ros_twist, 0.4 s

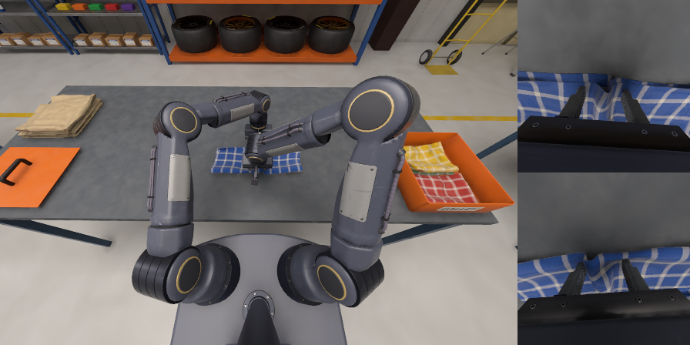R 448 4 836, 31 0 -95, 1 100 0, 56. L 549 1 836, -17 0 -99, -1 -100 0, 56. Base. Head 0 58. Camera 42 0 1451, 53 0 -85, 0 -100 0

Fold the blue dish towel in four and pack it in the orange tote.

right_twist: {linear: {x: 0.000, y: 0.001, z: 0.000}, angular: {x: 0.00, y: 0.00, z: 0.00}}
right_gripper: {position: 0.050}
left_twist: {linear: {x: 0.000, y: 0.000, z: 0.002}, angular: {x: 0.00, y: 0.02, z: 0.00}}
left_gripper: {position: 0.050}
cmd_vel: {linear: {x: 0.000, y: 0.000}, angular: {z: 0.000}}
head: {pan: 0.00, tilt: 0.00}
